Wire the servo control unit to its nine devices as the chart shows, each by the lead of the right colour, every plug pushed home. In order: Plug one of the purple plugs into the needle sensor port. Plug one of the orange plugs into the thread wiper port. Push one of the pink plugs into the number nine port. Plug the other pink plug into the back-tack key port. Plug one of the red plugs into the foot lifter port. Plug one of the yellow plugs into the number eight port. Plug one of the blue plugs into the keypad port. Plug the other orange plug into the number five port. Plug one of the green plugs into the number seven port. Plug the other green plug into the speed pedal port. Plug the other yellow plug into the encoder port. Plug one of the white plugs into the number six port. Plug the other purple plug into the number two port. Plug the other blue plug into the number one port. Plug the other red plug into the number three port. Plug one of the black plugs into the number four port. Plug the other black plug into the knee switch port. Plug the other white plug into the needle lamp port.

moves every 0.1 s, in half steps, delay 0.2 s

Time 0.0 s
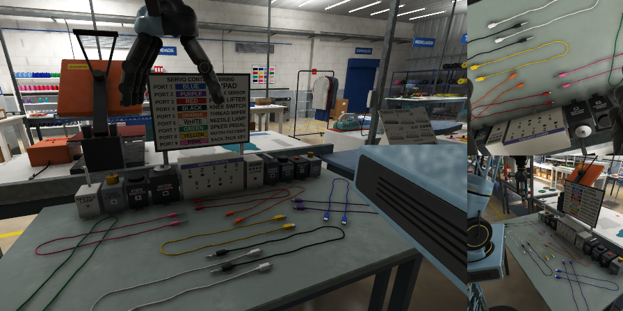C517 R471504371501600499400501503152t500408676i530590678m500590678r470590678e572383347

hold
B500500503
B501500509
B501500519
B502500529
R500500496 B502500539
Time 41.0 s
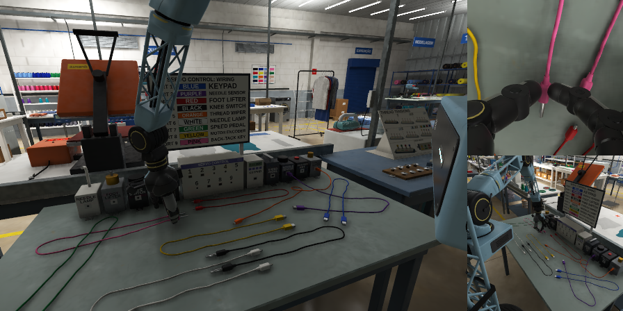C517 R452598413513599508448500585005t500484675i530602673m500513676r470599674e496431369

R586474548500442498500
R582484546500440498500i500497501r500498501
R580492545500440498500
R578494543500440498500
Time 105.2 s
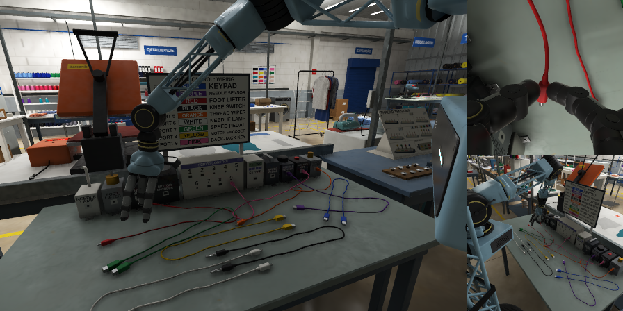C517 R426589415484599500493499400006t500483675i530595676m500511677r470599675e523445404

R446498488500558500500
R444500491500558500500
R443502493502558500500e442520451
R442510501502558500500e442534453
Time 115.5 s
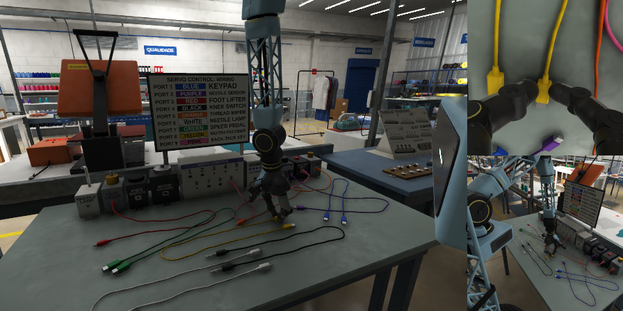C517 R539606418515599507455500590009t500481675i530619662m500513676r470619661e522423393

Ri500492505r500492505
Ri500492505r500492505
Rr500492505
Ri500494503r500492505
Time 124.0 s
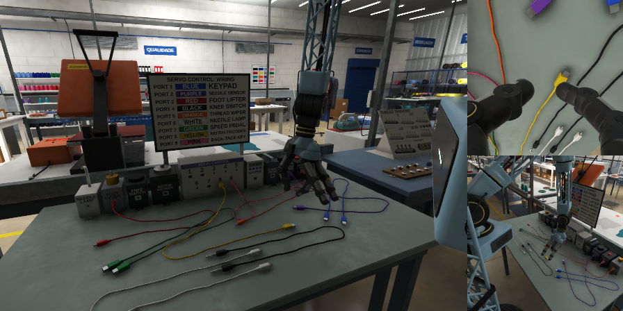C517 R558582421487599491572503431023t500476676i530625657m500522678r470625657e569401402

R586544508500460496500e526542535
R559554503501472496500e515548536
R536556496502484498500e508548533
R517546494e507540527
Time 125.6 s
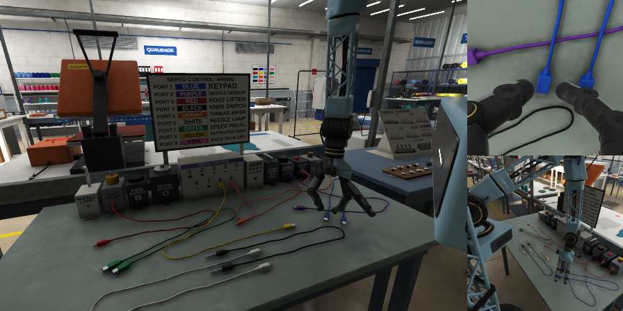C517 R583603421495599485593500464023t500476676i530625657m500522678r470625657e578421416

hold
hold
Rt500502500m500497500
R500502500t500504500m500495500
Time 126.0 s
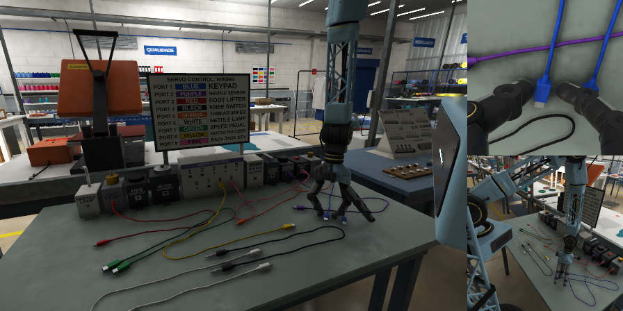C517 R583606421494599485593500464023t500476675i530625657m500522678r470625657e579422417

hold
Rt500504500m500495500
Rt500504500m500495500
Rt500504500m500495500
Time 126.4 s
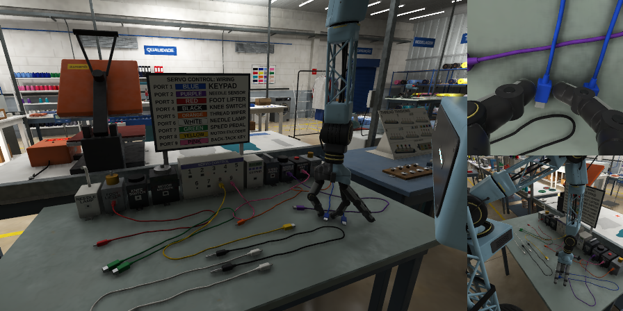C517 R583606421494599486593500464017t500478676i530625657m500518678r470625657e579422417

Rt500503499m500495498
Rt500513495i500495504m500479491r500497503
Rt500523490i500493506m500466481r500493506
Rt500527487i500493506m500461477r500491508
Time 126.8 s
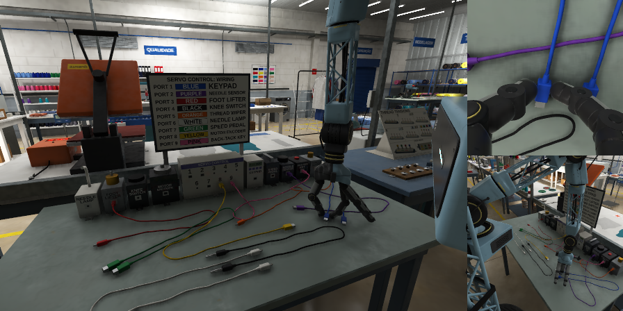C517 R583606421494599486593500464012t500479676i530625657m500515678r470625657e579422417

Rt500528486i500492506r500492506
Ri500492506r500492506
Rt500527487i500492506r500493505
Ri500492505r500497502
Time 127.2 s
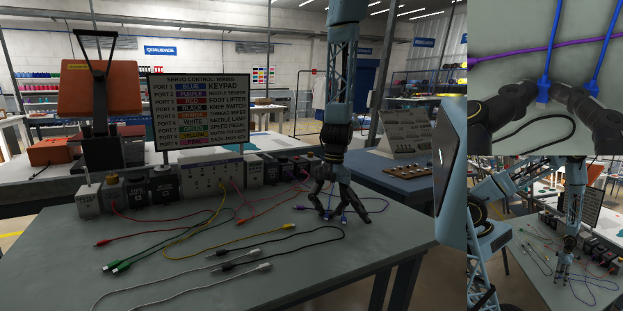C517 R583606421494599486593500464009t500481675i530616664m500513677r470614666e579422417

Ri500492505
Ri500492505
Ri500492505
R500494500
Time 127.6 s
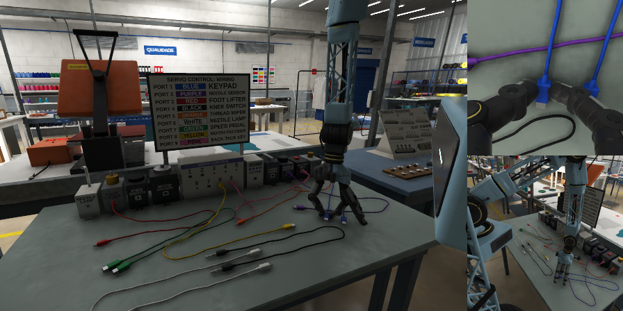C517 R583606421494599486593500464009t500481675i530606671m500513677r470605672e579422417

R500480500
R495462505500506500500
R487448512500514500500e475456473
R475446523500526500500e464456468
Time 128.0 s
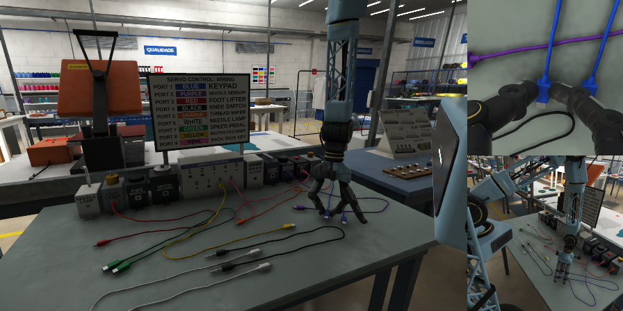C517 R583602421494599486593500462009t500481675i530599675m500513677r470605672e577419415

R462454535498542500500e454468471
R457466542498552500500e451482478
R455478544500556500500e454490486
R457486542500556500500e460498489
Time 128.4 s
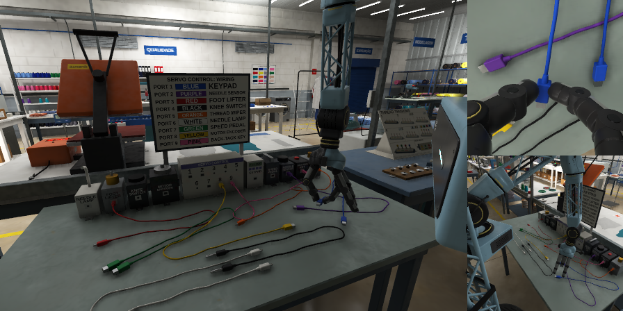C517 R577593427491599487582500443009t500481675i530599675m500513677r470605672e572412411

R458492539498558500500e465502492
R458494537500558500500
R460496537500558500500
R462496535500556500500
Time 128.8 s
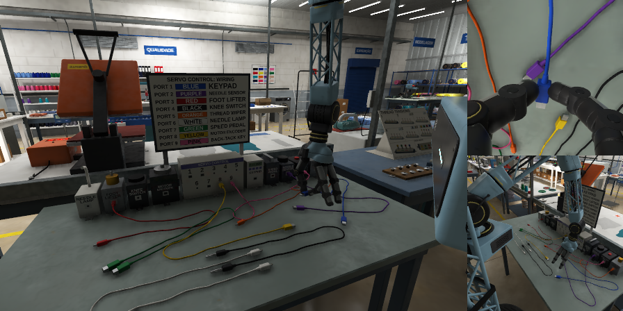C517 R567590436486599492547499412009t500481675i530599675m500513677r470605672e561412407

R462496535500556502500
R460496535502556502500
R462498535502558500500
R460498535500558500500
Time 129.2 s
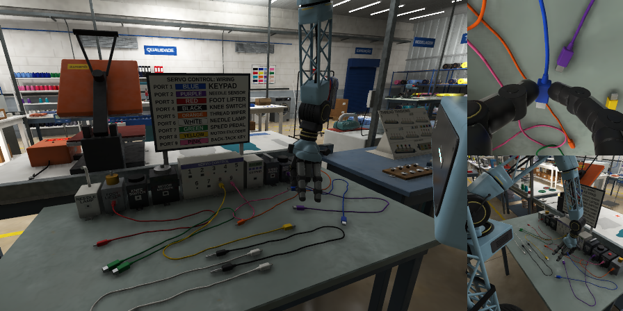C517 R560589443484599497512499401009t500481675i530599675m500513677r470605672e555413406

R460498535500556502500
R462498535502556500500e464508488
R460498535502556500500e460510485
R456500536500558500500
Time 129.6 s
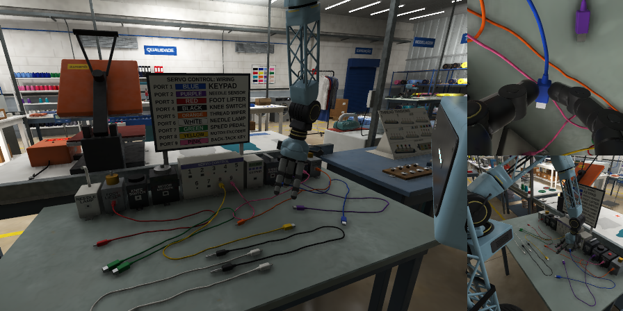C517 R552589451484599504471499404009t500481675i530599675m500513677r470605672e546415403

R454504538500558502500
R453508542502558502500
R453516544502556500500
R449522545502552500500
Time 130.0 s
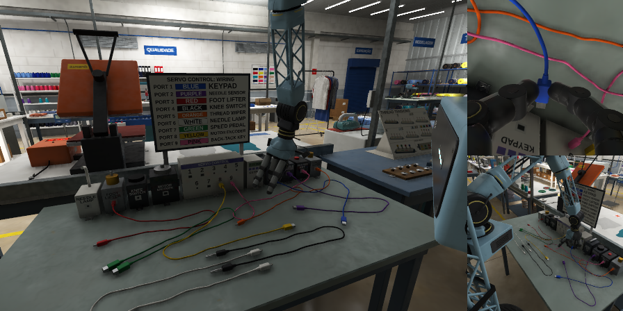C517 R542590460487599511430499428009t500481675i530599675m500513677r470605672e533420399

R449530543502544500500
R458530539502530500500
R472524538500514500500
R483514528
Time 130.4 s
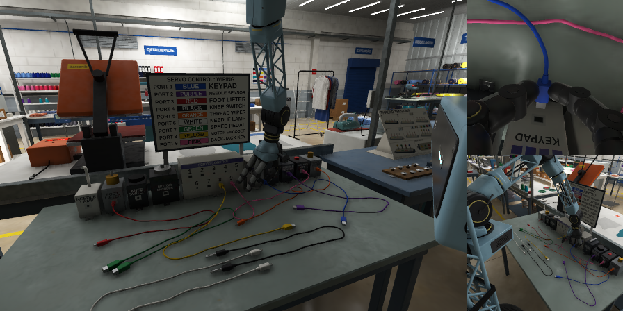C517 R532595469492599515411499454009t500481675i530599675m500513677r470605672e519431395

R494504515
hold
R500500498502500500500
hold
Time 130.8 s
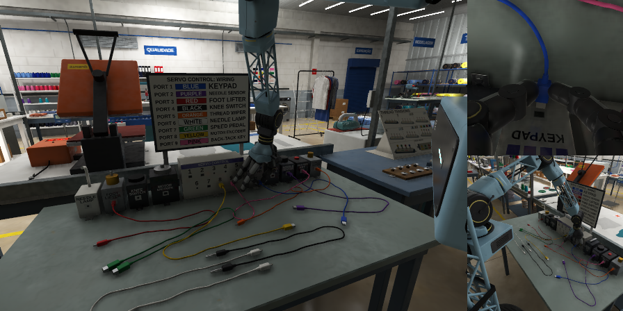C517 R530597473492599515411499455009t500481675i530599675m500513677r470605672e517435396

hold
Ri500511493r500510493
Ri500516490r500513491
Ri500516490r500513491
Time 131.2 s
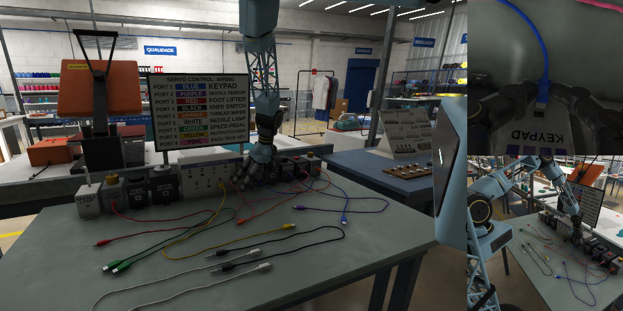C517 R530597473492598515411499455009t500481675i530599675m500513677r470605672e517435396

Ri500515489r500510492
Ri500511491r500504497
Ri500508493r500501499
Ri500506494
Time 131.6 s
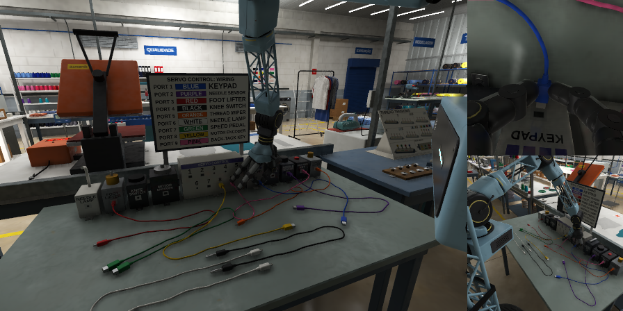C517 R530597472492598515411499455009t500481675i530619662m500513677r470619662e517435396

Rr500499501
hold
hold
R498498502500500496500
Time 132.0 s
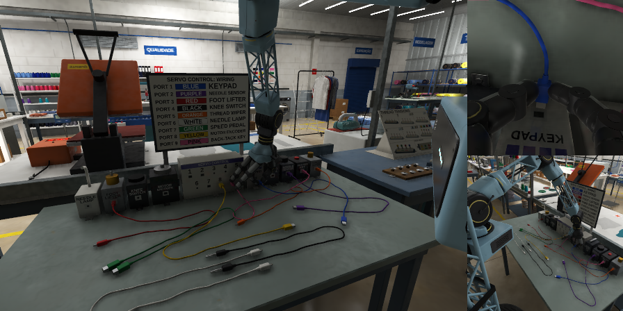C517 R530597473492598515411500455009t500481675i530626655m500513677r470619662e517435396

R495496507501500492500
R491494511501500490500
R494494515501502492500
R496496517
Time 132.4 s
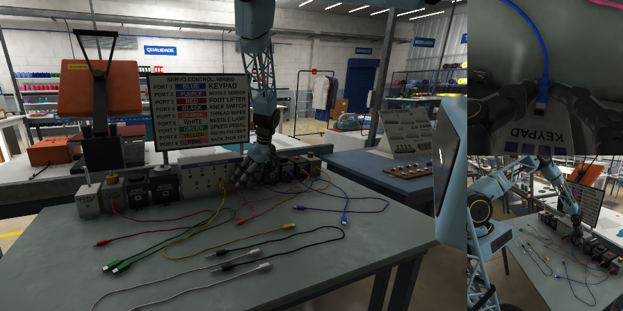C517 R529597473495599515411503455009t500481675i530626655m500513677r470618663e515436394

R497500512500500498500
R497500510
R497498506
hold
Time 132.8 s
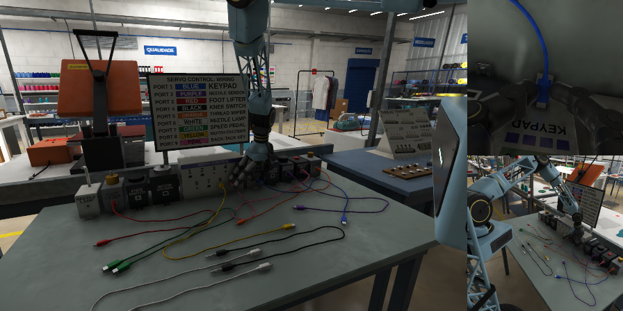C517 R528596476498599515411505455009t500481675i530626655m500513677r470618663e511440392

hold
R499500504
R497500508502496502500
R496500515504494501500
R494498517504492501500
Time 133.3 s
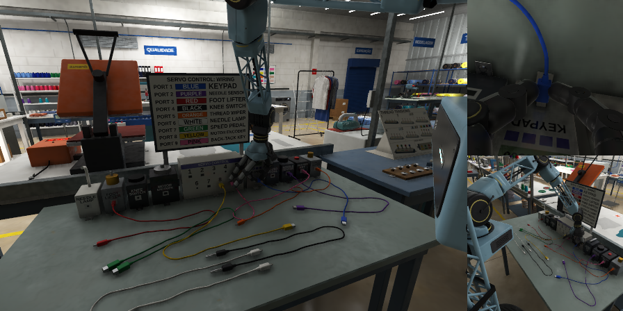C517 R528596477498599515411505455009t500481675i530626655m500513677r470618663e511440392

R492498517504494501500
R492498517502496502500
R494500515
hold
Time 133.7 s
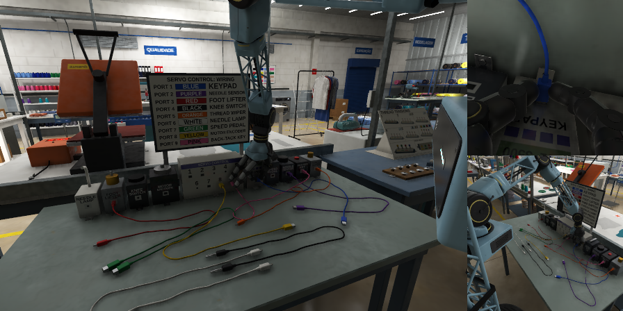C517 R528596478497599517413506451009t500481675i530626655m500513677r470618663e512440393

hold
hold
R498496502t500520491m500470485
R501490492t500507498m500489496
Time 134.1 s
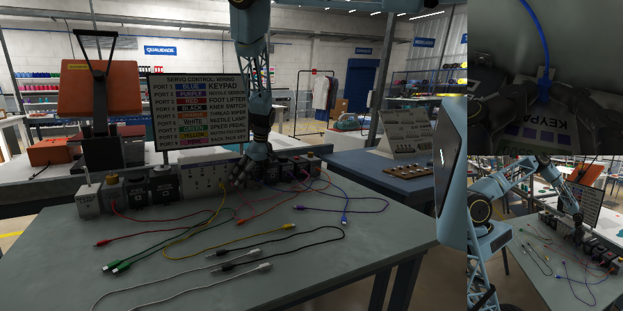C517 R528596479497599517413505451009t500481675i530626655m500513677r470618663e512440393

R507476479502496500500t500499500m500500501
R514462464500492500500m500500499
R520462449500478500500t500497500m500503500
R523470441500464500500t500494501i500499501m500509501r500503497
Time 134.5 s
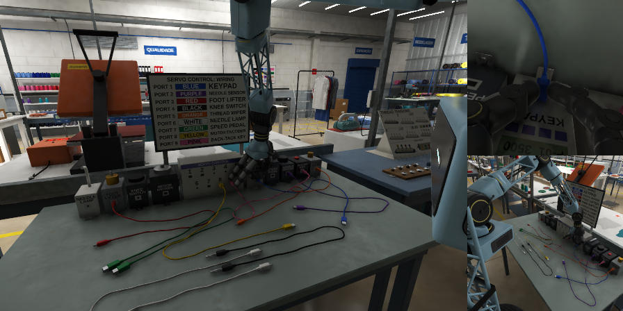C517 R528593476497598518414506449006t500482675i530626655m500511677r470618663e512437392

R522480435498450500500t500494501m500509501r500505496
R513486428498442500500t500496501e573434517
R497494428498438500500i500499501m500504500
R486496431496438500500r500505496
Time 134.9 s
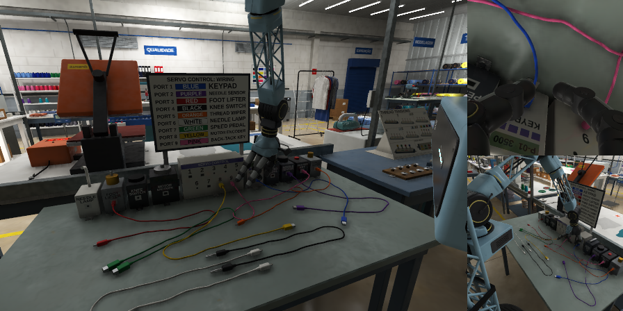C517 R533587461491598515436506423021t500476676i530626656m500521678r470620661e525419393

R476500436496438500500
R470500439496436500500
R469502443498436500500
R465502446498438500500
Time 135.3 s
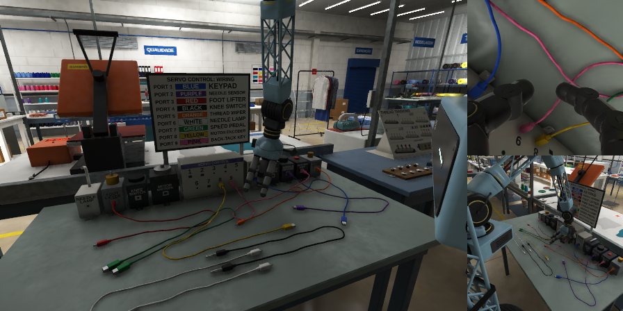C517 R529587449486599509471505405023t500476676i530625656m500522678r470624658e532413394

R463504444498438498500e497496494
R463504442496438499500
R462504440496438499500
R460506438498438498500
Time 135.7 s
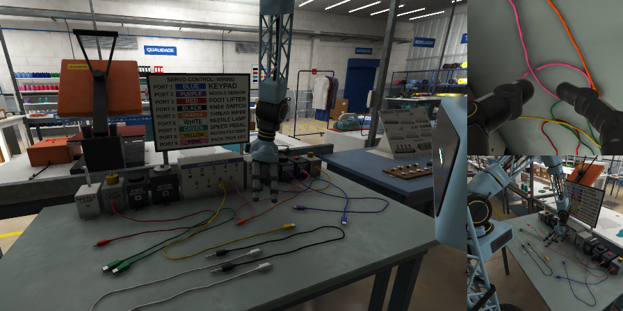C517 R521588436484599500522503403023t500476676i530625656m500522678r470625657e533411393

R458512439498442498500
R462516440498450498500
R467524446498462500500
R474532453500474500500
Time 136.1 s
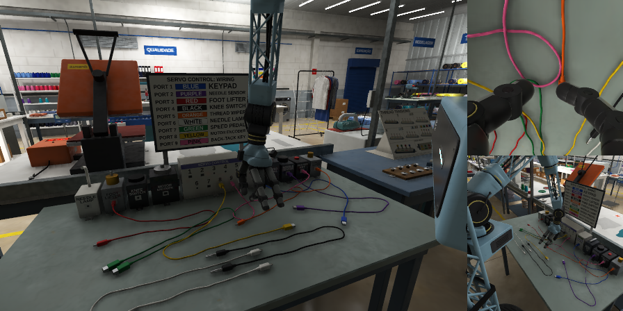C517 R512590423487599492560501420023t500476676i530625656m500522678r470625657e528412390

R484534468500486500500
R491528479
R497516490
R500506496
